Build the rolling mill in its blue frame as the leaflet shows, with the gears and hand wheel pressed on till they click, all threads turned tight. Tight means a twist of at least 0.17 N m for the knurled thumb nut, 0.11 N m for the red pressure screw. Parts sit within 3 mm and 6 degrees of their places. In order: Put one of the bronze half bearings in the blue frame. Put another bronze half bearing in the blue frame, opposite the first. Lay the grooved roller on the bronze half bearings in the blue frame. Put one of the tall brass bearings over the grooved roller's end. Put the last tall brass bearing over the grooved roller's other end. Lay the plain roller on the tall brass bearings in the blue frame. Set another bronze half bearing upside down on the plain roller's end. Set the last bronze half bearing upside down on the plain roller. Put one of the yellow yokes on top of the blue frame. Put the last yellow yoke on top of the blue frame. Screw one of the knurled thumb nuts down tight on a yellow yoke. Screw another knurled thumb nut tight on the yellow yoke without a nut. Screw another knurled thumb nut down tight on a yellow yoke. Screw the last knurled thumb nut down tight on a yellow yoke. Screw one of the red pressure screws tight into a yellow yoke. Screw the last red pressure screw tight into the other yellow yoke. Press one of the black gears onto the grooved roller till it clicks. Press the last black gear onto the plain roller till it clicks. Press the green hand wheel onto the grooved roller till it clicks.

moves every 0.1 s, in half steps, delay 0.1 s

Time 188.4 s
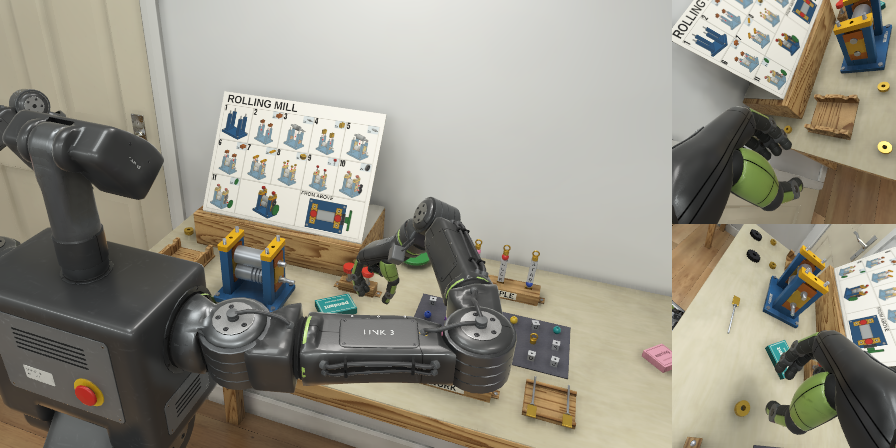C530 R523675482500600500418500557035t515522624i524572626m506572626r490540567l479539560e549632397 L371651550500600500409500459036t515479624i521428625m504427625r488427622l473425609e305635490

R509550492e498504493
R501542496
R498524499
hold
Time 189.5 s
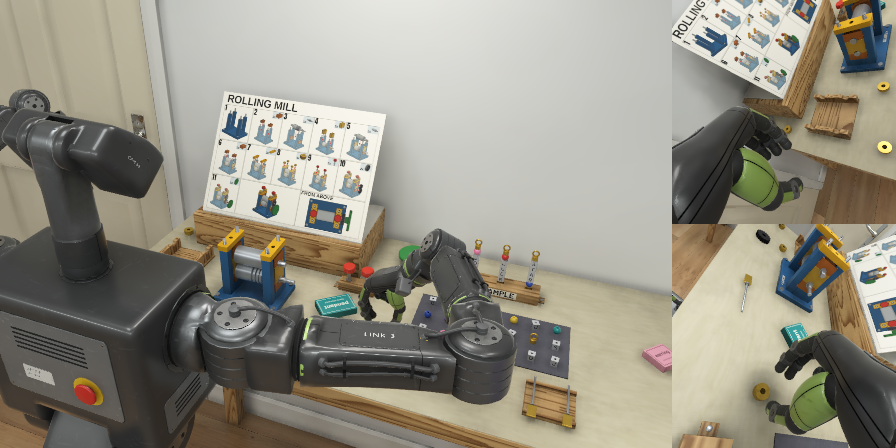C530 R525688481500600500418499557035t515522624i524572626m506572626r490540567l479539560e549634395 L371651550500600500409500459036t515479624i521428625m504427625r488427622l473425609e305634490

hold
hold
R499518498501502498500
R497536495499502498500
R495542494
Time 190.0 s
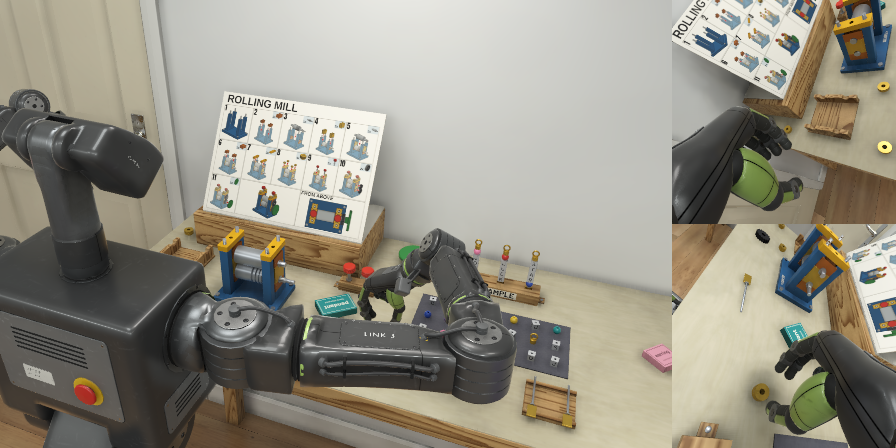C530 R525689481500600500418500558035t515522624i524572626m506572626r490540567l479539560e549634396 L371651550500600500409500459036t515479624i521428625m504427625r488427622l473425609e305634490

R497536497
R499528498
R501520498
R501514498
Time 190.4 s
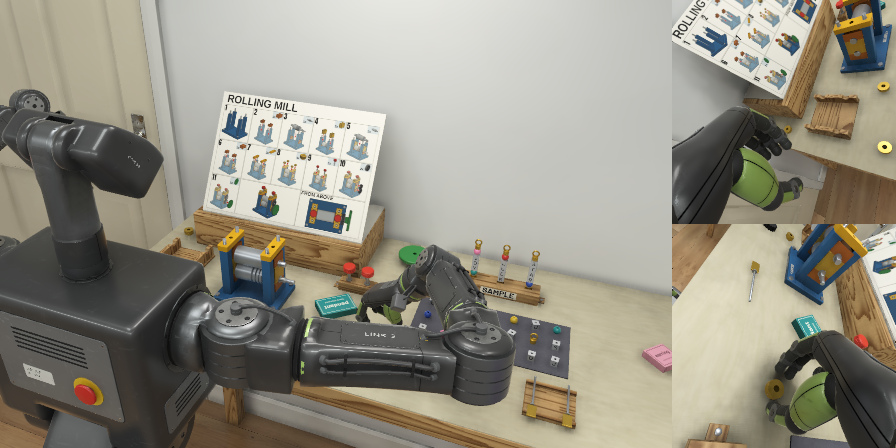C530 R525697481501600500419501558035t515522624i524572626m506572626r490540567l479539560e549636396 L371651550500600500409500459036t515479624i521428625m504427625r488427622l473425609e305634490

R501510498
hold
R499500498
Rm500501500
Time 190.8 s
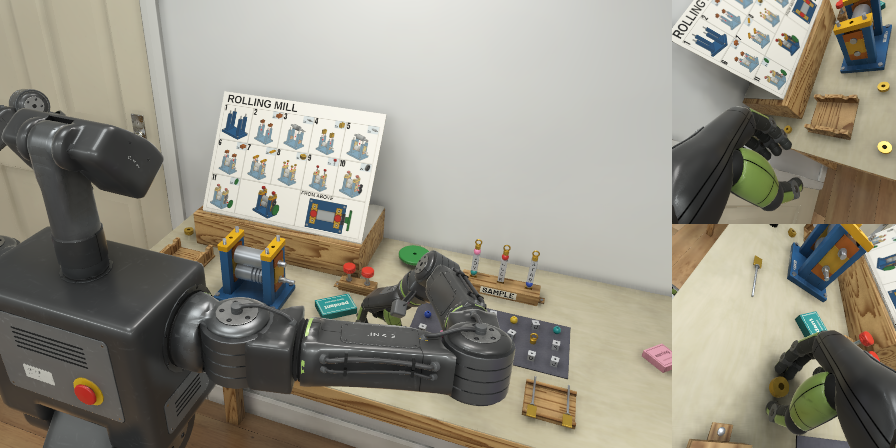C530 R525700481500600500419500558034t515522624i524572625m506571625r490540567l479539560e549636397 L370651550500600500409500459036t515479624i521428625m504427625r488427622l473425609e305634490

hold
Rt500505500i500494500m500494500
Rt500501500i500498500m500499500r500500499
Rt501507499i500496499m500496499r500500498l500500499
Rt501513497i499493498m500494498r500500497l501500497
Rt502517496i499491498m500492497r500500497
